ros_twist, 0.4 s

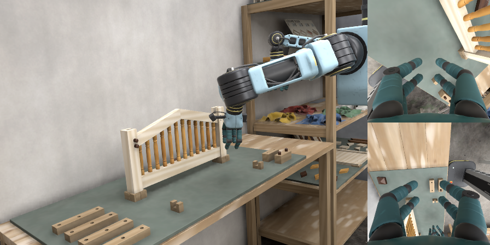R 531 -225 317, -2 0 -100, -100 0 2, 40, tips 18 -28 131, 19 28 131, -19 28 131, -19 -28 130. L 492 186 154, 30 -13 -95, 74 -60 31, 25, tips 19 21 131, 19 -20 131, -19 -20 131, -19 20 131. Base. Camera -348 1189 485, 73 -66 -18, -68 -72 -8

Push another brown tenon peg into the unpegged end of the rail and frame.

right_twist: {linear: {x: 0.000, y: -0.001, z: 0.000}, angular: {x: 0.00, y: 0.00, z: 0.00}}
right_gripper: {position: 0.040}
right_thumb: {thumb_x: 0.000, thumb_y: 0.000, thumb_z: 0.000}
right_index: {index_x: 0.000, index_y: 0.000, index_z: 0.000}
right_middle: {middle_x: 0.000, middle_y: 0.000, middle_z: 0.000}
right_ring: {ring_x: 0.000, ring_y: 0.000, ring_z: 0.000}
left_twist: {linear: {x: -0.037, y: -0.206, z: -0.019}, angular: {x: -0.41, y: 0.41, z: 0.39}}
left_gripper: {position: 0.025}
left_thumb: {thumb_x: 0.000, thumb_y: 0.000, thumb_z: 0.000}
left_index: {index_x: 0.000, index_y: 0.000, index_z: 0.000}
left_middle: {middle_x: 0.000, middle_y: 0.000, middle_z: 0.000}
left_ring: {ring_x: 0.000, ring_y: 0.000, ring_z: 0.000}
cmd_vel: {linear: {x: 0.000, y: 0.000}, angular: {z: 0.000}}
